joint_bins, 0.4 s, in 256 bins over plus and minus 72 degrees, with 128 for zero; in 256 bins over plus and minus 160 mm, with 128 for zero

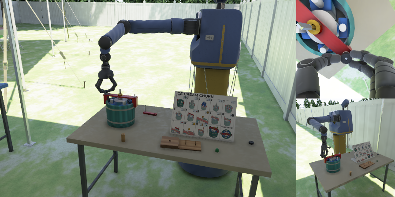R joints 91 69 -102 77 -81 1 148, 723 -743 227, -3 -2 -100, 64 -77 0, 20, tips 0 -23 158, 15 20 160, -15 19 160. Torso joints 783. Base. Camera 2317 -8 822, -91 -24 -35, -26 97 1

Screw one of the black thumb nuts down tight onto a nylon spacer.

128 128 127 128 128 128 160 9 128 128 128 128 128 128 128 128 128 128 128 128 128
